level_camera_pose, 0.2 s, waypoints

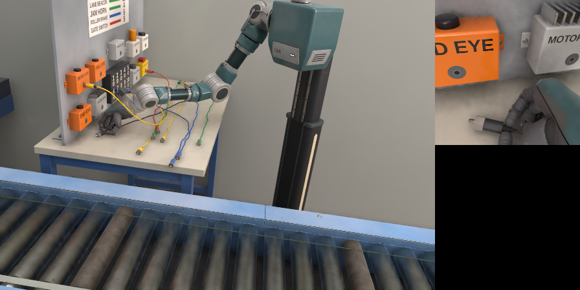R -375 637 1345, -33 84 -43, -80 1 61, 1, tips 18 34 107, 19 56 108, 6 43 74, -9 40 66, -21 39 60. Base. Camera 1486, 4 43 90, 100 -9 0
R406659586467584457420501561001t500500500i500500500m500500500r500500500l500500500 B500500500

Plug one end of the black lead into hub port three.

R406659586467584457420501561000t500500499i500499499l500500499
